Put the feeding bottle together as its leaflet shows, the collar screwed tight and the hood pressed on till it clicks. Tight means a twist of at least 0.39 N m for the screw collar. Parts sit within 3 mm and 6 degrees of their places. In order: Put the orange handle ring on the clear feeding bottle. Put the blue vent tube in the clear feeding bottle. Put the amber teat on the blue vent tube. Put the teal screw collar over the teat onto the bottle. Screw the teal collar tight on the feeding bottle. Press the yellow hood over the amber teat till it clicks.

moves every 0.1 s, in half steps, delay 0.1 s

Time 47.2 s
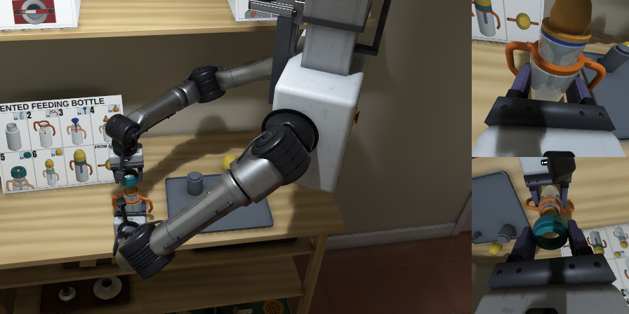C541 R431770527500600500402500482057e487722587 L431802529493514599600500507059e459737433

hold
R502520499
R502538499501500502500
R503542501
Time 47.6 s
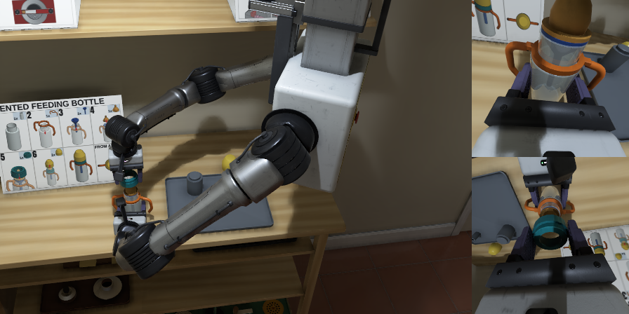C541 R431773527500600500402500482057e487723587 L431802529493514599600500507059e459737433

R500534500e510520493
R500526500
R502516499
R500508500
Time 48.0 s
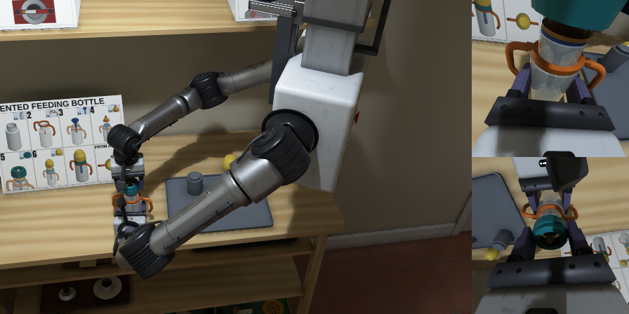C541 R431779527500600500402500482057e488727585 L431802529493514599600500507059e459737433

hold
hold
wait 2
R499502498497500499500
R499506498
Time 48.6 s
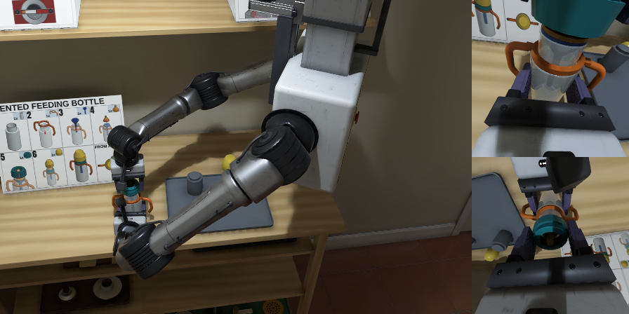C541 R431780527500600500402500482057e489727585 L431802529493514599600500507059e459737433

R500508500
R500508500
R500510500
R500510500
